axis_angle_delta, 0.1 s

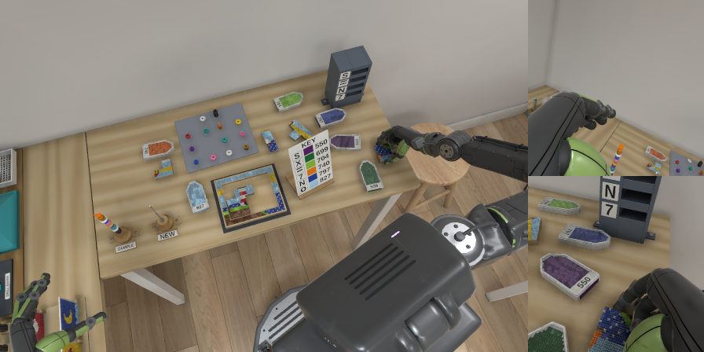R 339 -459 20, 19 46 -87, 92 -39 0, 33, tips 15 14 124, 15 79 126, 6 43 67, -9 40 59, -21 39 54. L 359 369 375, 43 -73 -53, -90 -38 -21, 96, tips 15 12 123, 21 -106 124, 4 -106 125, -13 -107 122, -28 -104 102. Base. Camera 75 136 1044, 37 -23 -90, -59 -81 -4

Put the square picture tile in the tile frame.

right position: 1.0 0.8 2.0; rotation: 0.00 -0.01 1.00 4.0; gripper: 1.8; thumb: 0.1 1.1 -0.1; index: 0.1 -1.0 -0.1; middle: 0.0 0.0 -0.3; ring: 0.0 0.1 -0.2; little: 0.0 0.1 -0.2
left position: 0.0 0.0 0.0
base: 0.0 0.0 0.0
